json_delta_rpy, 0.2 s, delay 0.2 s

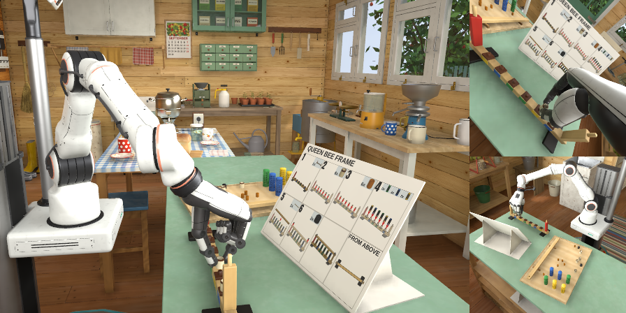R 476 -472 82, 0 0 -100, 95 31 0, 2, tips 22 50 176, 23 83 178, 9 64 89, -14 61 80, -31 59 72. Base. Camera 386 -1229 486, 15 96 -23, 99 -15 1

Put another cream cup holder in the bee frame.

{"arm": {"position": {"x": -0.7, "y": 0.2, "z": -6.9}, "rotation": {"roll": -0.3, "pitch": 0.4, "yaw": 0.0}, "grip": 0.00}}
